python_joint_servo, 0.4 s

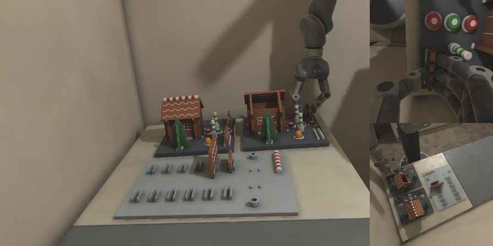R joints 67 40 8 119 -3 20 -62, 322 -396 53, 12 -1 -99, 99 -9 12, 12, tips 0 -19 176, 30 16 178, 0 16 179, -30 16 178. Torso joints 884. Base. Camera 650 856 446, 9 -95 -30, -99 -5 -13
arm.servo_j([1.165, 0.701, 0.138, 2.081, -0.051, 0.345, -1.088])
arm.gripper.move(0.012)
arm.move_thumb(0.000, -0.019, 0.176)
arm.move_index(0.030, 0.016, 0.178)
arm.move_middle(0.000, 0.016, 0.179)
arm.move_ring(-0.030, 0.016, 0.178)
torso.move(0.884)
base.move(0.000, 0.000, 0.000)

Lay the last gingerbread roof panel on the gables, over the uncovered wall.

arm.servo_j([1.173, 0.604, 0.148, 2.100, -0.069, 0.436, -1.108])
arm.move_thumb(0.000, -0.018, 0.176)
arm.move_index(0.030, 0.017, 0.178)
